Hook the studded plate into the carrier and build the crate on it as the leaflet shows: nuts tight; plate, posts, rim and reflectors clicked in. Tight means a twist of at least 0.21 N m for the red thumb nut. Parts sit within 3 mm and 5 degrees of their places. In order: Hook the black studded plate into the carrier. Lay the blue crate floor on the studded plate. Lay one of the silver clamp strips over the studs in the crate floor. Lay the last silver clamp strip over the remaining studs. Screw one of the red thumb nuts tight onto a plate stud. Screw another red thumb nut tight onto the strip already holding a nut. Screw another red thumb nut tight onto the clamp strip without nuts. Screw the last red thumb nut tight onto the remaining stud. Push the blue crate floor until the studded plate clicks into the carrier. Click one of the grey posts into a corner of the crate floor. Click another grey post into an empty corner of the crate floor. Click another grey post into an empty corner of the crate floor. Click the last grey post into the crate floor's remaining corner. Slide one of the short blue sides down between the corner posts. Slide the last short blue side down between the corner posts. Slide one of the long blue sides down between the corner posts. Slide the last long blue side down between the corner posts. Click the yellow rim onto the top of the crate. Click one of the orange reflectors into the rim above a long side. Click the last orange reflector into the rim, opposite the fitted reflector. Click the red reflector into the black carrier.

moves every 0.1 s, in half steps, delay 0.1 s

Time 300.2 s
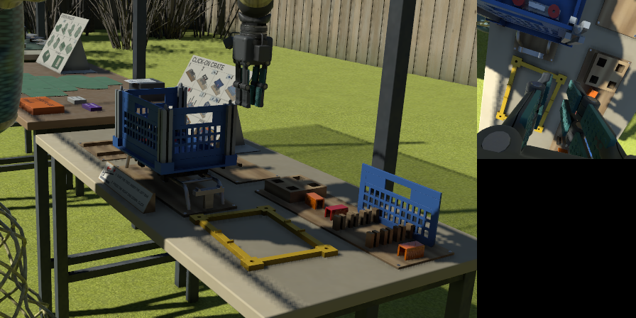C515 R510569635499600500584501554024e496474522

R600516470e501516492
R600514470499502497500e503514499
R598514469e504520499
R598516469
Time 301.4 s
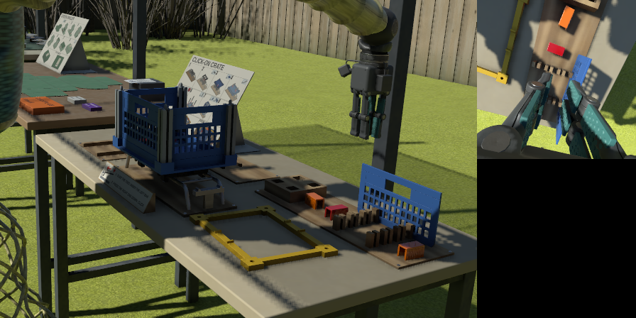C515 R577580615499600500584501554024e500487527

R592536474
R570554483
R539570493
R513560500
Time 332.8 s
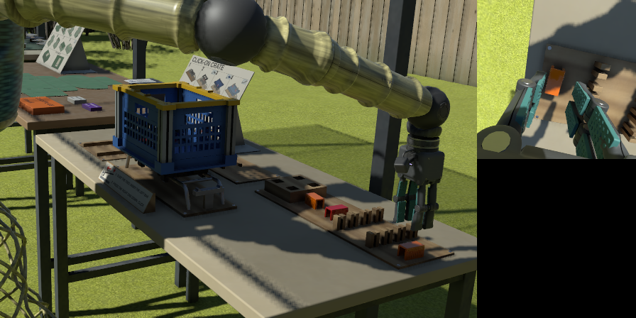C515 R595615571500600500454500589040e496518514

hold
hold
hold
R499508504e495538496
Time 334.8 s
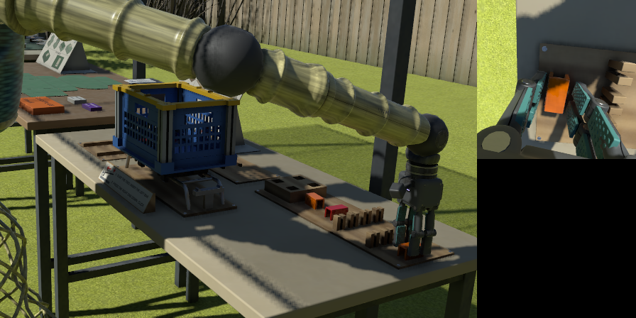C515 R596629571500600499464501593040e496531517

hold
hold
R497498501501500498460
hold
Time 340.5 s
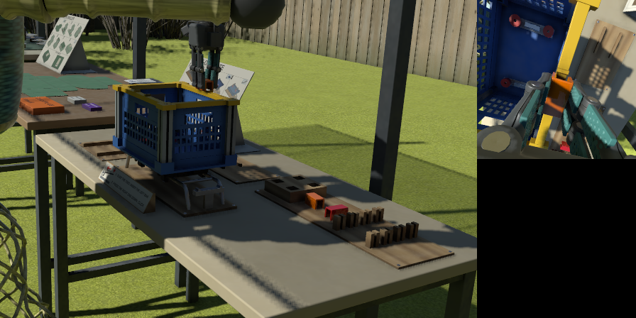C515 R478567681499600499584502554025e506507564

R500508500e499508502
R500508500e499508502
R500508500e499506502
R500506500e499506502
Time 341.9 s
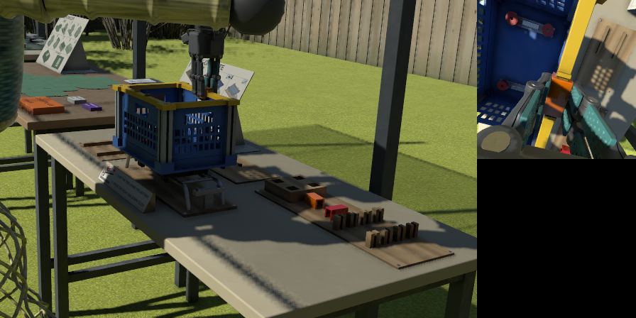C515 R478572681498600499584502554025e506510564

R498508499
R496510499
R496514499
R494518498
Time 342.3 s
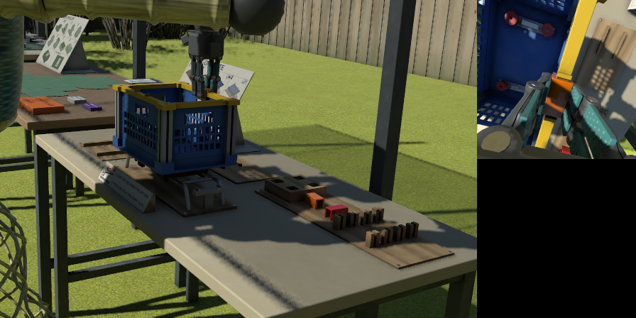C515 R478572681499600500584501554025e506511564

R494522498e499514502
R493526495e499520497
R493528495
R493528495
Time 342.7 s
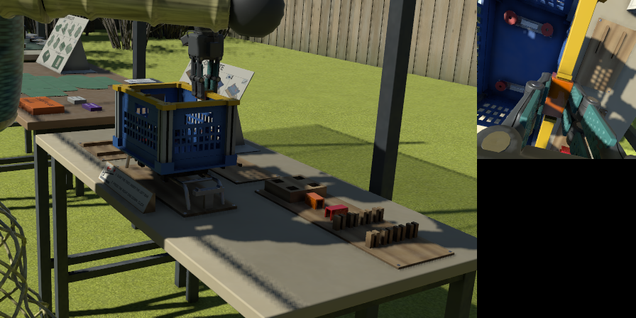C515 R478573681499600500584501554025e506511564

hold
hold
R496514499
R499504502497500501510
R499500502498500499509
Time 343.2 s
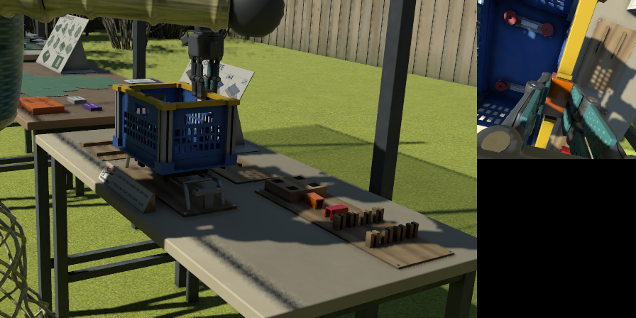C515 R478573681499600500584501554025e506511564

hold
hold
R500492500
R503464499e501490498
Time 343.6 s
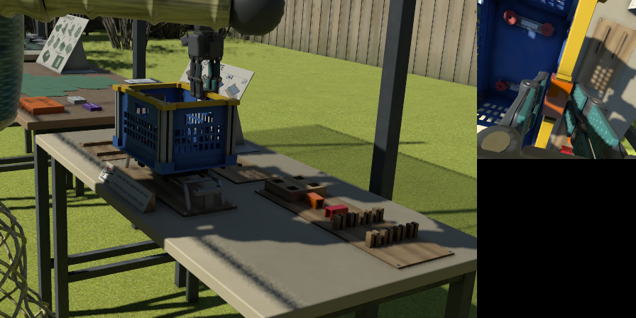C515 R478573681499600499584501554034e506511564

R510434495500502500506
R537434479e501470473
R566452464500504500500e499476451
R587480453e498494442
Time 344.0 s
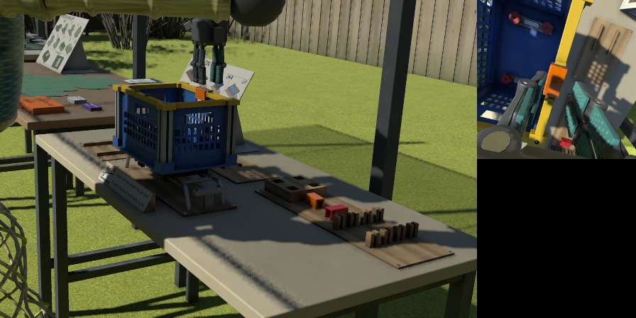C515 R482562679500600499584501554040e506506562

R595498449500504500500e496502441
R592516450e495508443
R586530454500502500500e494514451
R579548458500504500500e495518462
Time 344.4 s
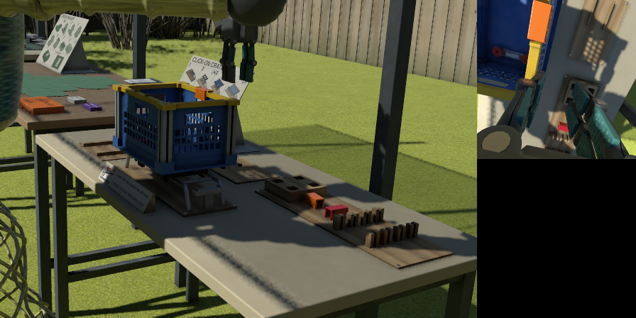C515 R502560669499600500586501551040e506505549

R574564461e494528468
R570574464499504497500e495530473
R568576465e494530475
R566574464501504498500e494532476
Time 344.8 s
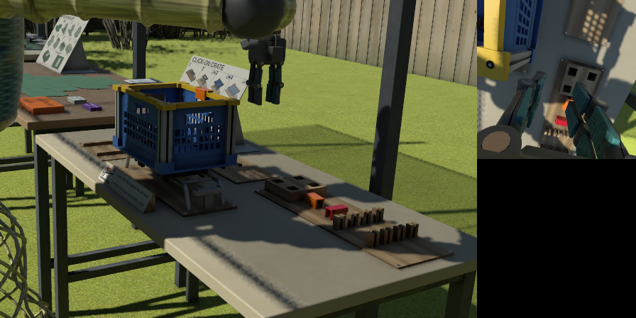C515 R519574660499600499587501549040e505511541

R568574465e494530481
R568578465501502498500e495530485
R568576465501504498500e495530490
R565576466e496530494
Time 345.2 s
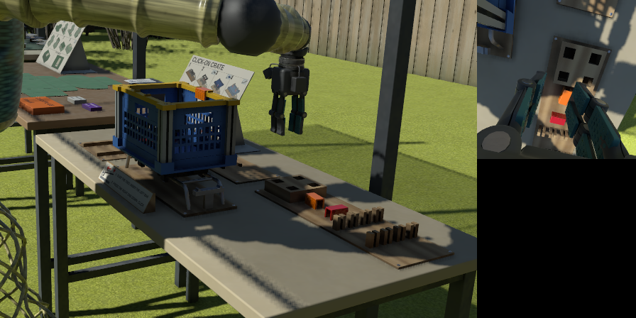C515 R534590652499600500588501547040e503518537

R563580467501504498500e496532499
R558584470e496538505
R547588476499504497500e497536509
R528588487e497536514
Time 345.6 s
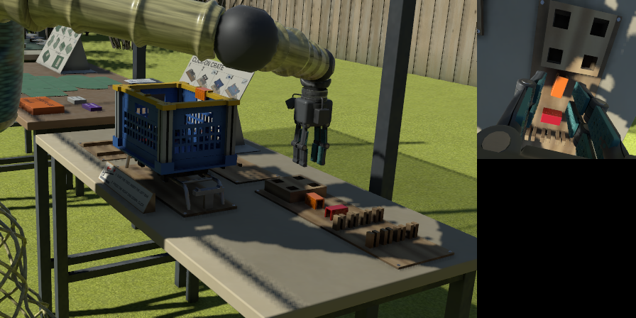C515 R548608645499600500590501544040e502525537

R512580496e495536513
R502550501
hold
hold
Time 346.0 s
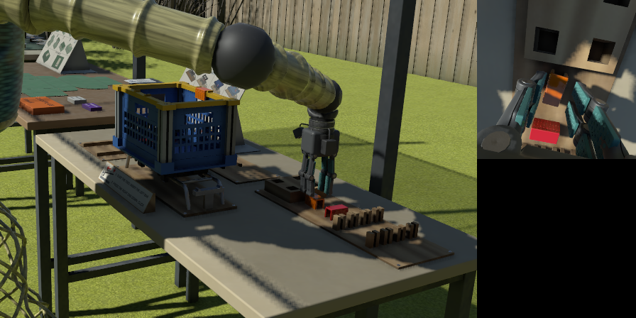C515 R553624643499600499590501543040e502532540

hold
hold
hold
R497498501
hold
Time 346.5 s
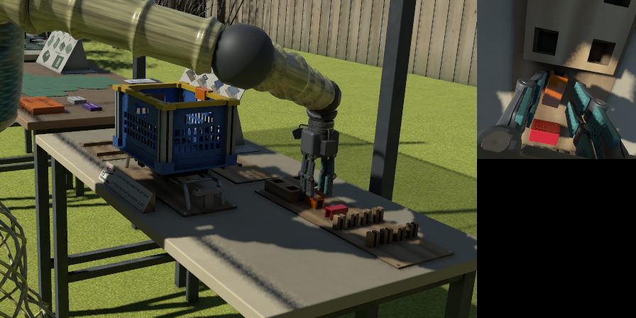C515 R553624643500600499590500543040e502532540

hold
hold
R499516497502502501500
R500530494
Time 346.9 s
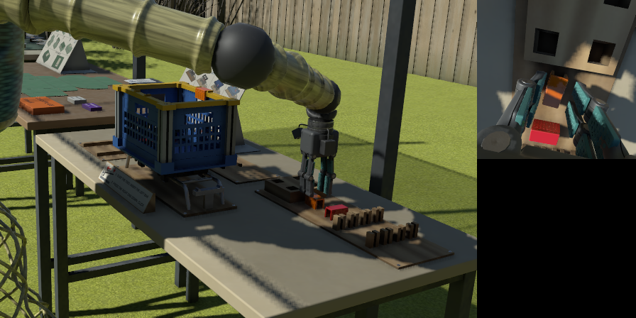C515 R552624643500600500590500543040e502532540

R499532496500502500500
R500520500
R498510499
R498502499
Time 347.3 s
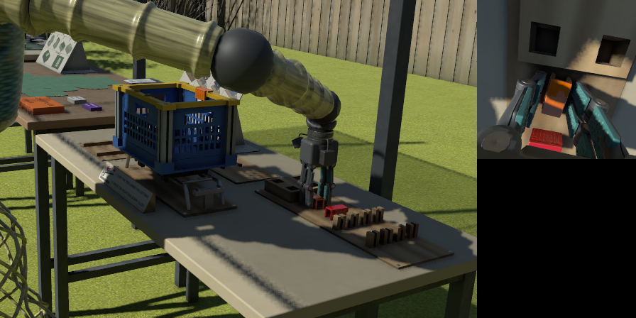C515 R552630642500600500591500542040e501534540

hold
R500500500500500500460
hold
hold
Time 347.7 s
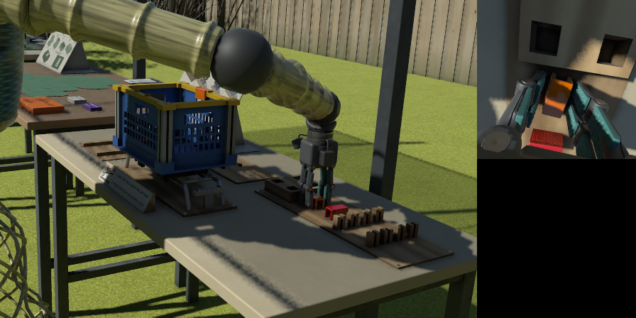C515 R552631642500600500591500542036e501534540

R499498502
hold
hold
hold
R493458502e500488487
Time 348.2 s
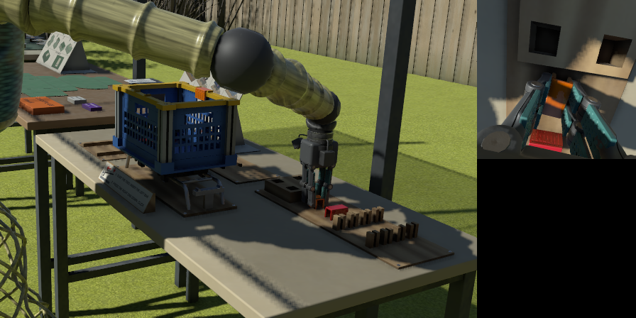C515 R552631642500600500591500542025e501534541

R484418503500498500500e501472475
R469402504e502460471
R455408507499498502500e501458473
R448412509499496502500e501460475
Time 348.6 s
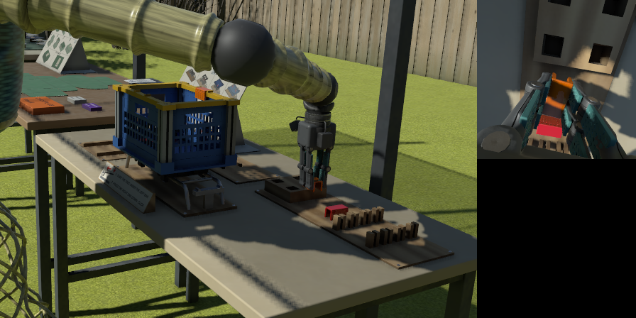C515 R549617643500600500591500543025e502529536

R442414509e500464481
R438416507499498502500e500468483
R437416509499498502500e499468480
R436418511499496502500e499468485
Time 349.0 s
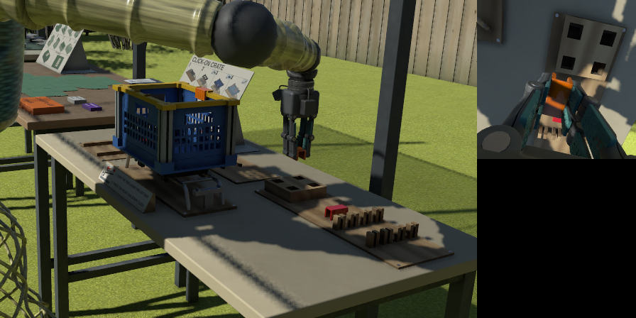C515 R537598644500600500590500544025e502520531

R438418512e500468489
R436418511499498502500e500470494
R435418511499498502500e500468494
R435418511499496502500e502466501
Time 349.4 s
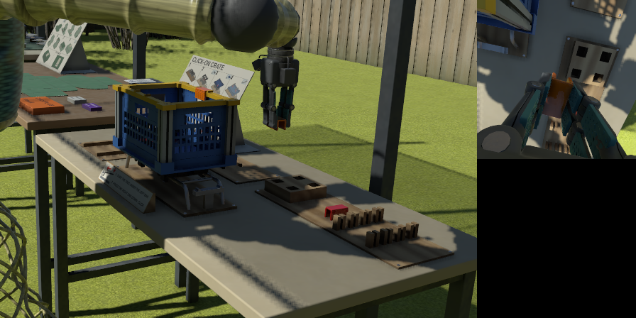C515 R523580646500600501589500546025e501514528

R432422512e502468505
R419444513499498502500e502476505
R407464516499498502500e504484508
R400480517499496502500e504492512
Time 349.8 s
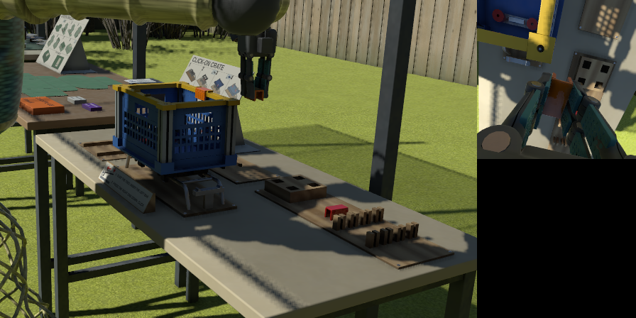C515 R508564648500600501588500548025e502507528

R398484517e506496519
R397488516499498502500e506498524
R397488516499496502500e507496532
R396488518e509492533
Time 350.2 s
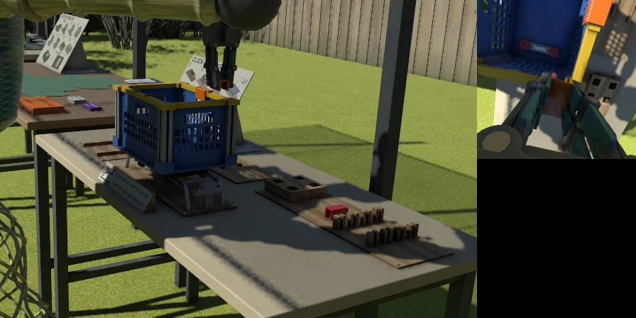C515 R486560651500600500587500550025e503505531

R396488518501498503500e509496541
R397488516501498503500e508496548
R397488516499496502500e508490554
R397496516499496502500e510494561
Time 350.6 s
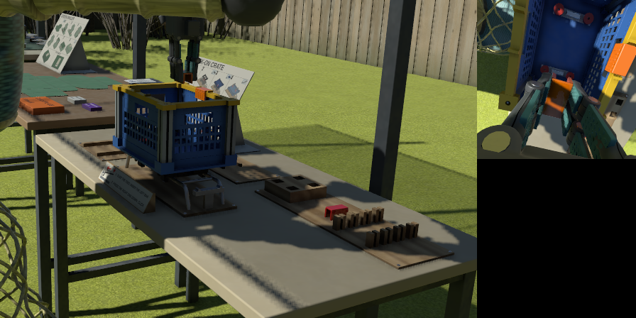C515 R464557654499600501586500552025e504504540

R403504516499496502500e507502562
R424526515e506512553
R446554508
R475536504
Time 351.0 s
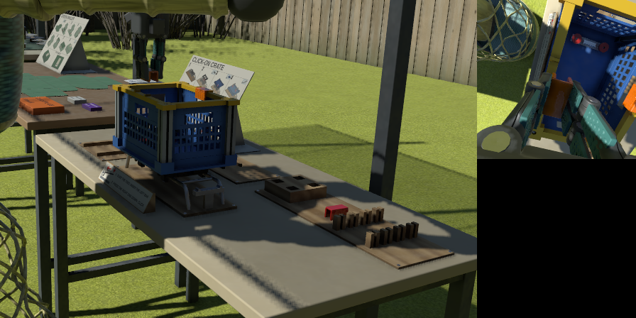C515 R443559657499600500584501554025e506504553

R491514501502498501500
hold
R498498499500500500500
R500500500
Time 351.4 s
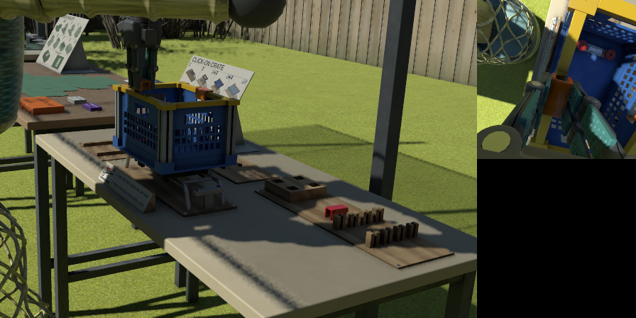C515 R440564657498600501584501554025e506506555

R503508499498500499500
R504514495496500499500
R501512496e500514500
R500510500
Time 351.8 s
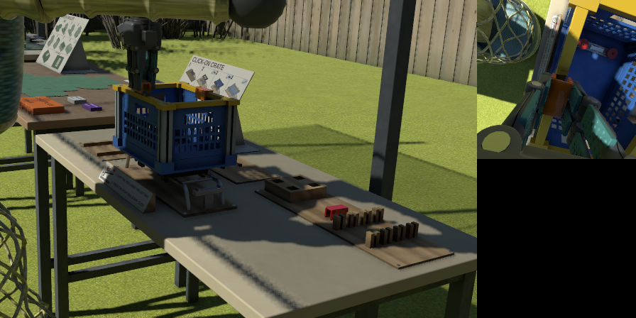C515 R440565656499600499584501554025e506507556

R500508500
R500508500
R498508499
R498508499
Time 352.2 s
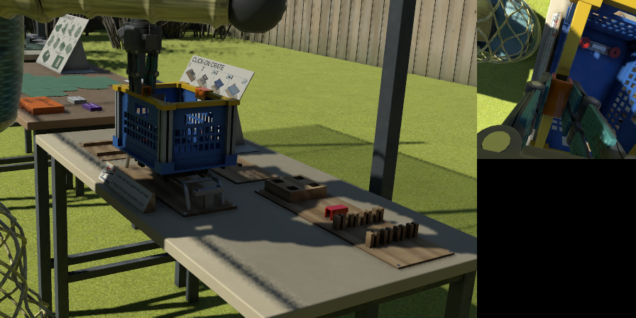C515 R441567656499600499584501554025e506509556

hold
R499502502
hold
hold
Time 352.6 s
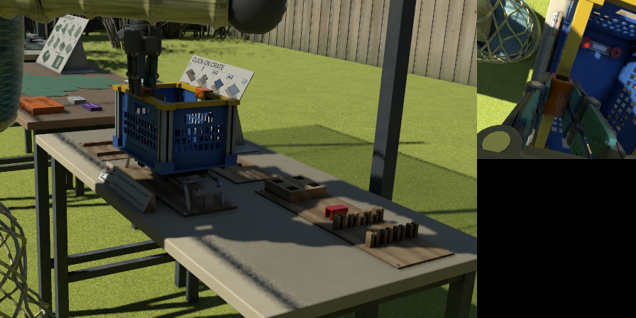C515 R441569656499600499584501554025e506509556

R498504499
R498510499
R500512500
R500512500
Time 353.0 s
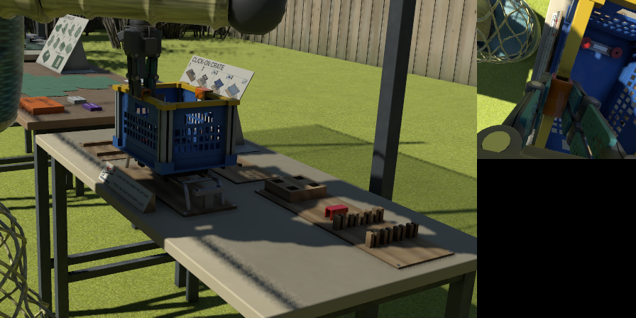C515 R441570656499600499584501554025e506510556

R500510500
R500508500
R501508503e501508498
R501508503e501510498
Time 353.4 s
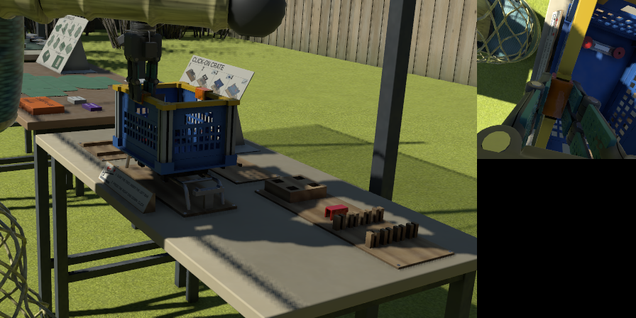C515 R441572656499600499584501554025e506511555

R503512503e501510498
R503516503e500512500
R505520504
R505524504
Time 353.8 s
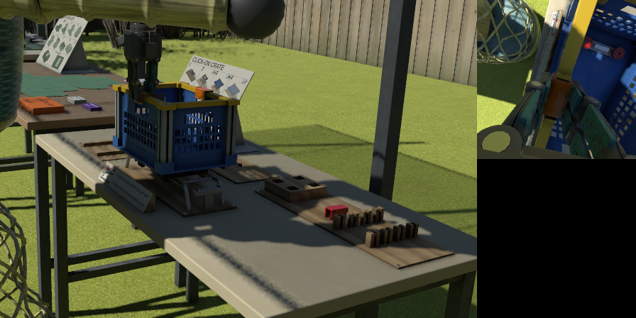C515 R441572656499600499584501554025e506512555

R506526506
R506528506
hold
hold
R503514503
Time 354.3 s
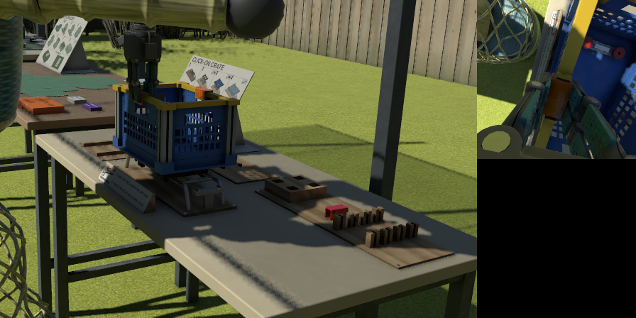C515 R441572656499600499584501554025e506512555

R499504502500500500510
R497502501500500500509
hold
hold
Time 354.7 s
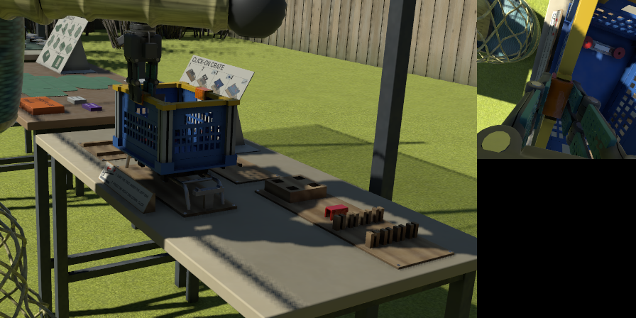C515 R441572656499600499584501554025e506511555

hold
hold
R500492500
R500464500500506500500e501486498
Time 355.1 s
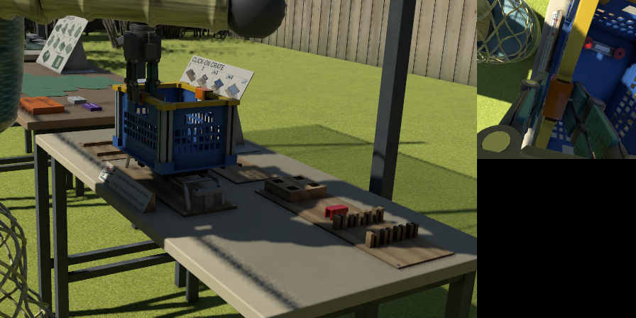C515 R440572656499600499584501554034e506511556

R504436499500512500506e502468494
R525428494500522500500
R550434486500530500500e495462454
R576460478500530500500e493484436
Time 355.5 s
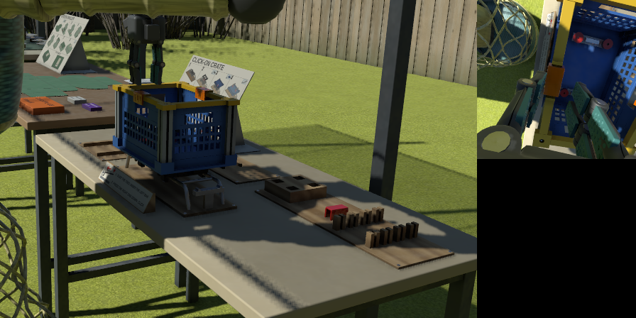C515 R444559655499600500590501544040e506505553

R592490474500526500500e490500426
R599502472500528500500e488504428
R597504471500530500500e486506433
R597500473501530498500e485502441
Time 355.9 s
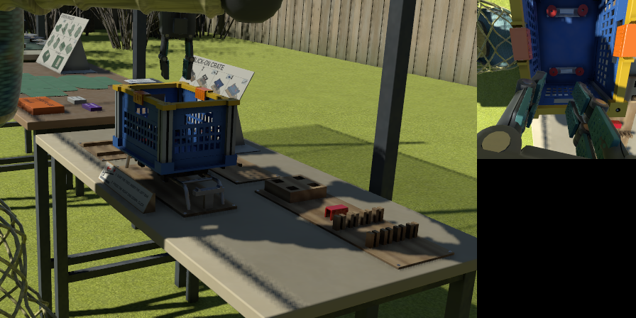C515 R465556650498600500597502523040e504503538

R599500474499530497500e487504447
R599500474499530497500
R599498474501530498500
R593502472501532498500e488500464
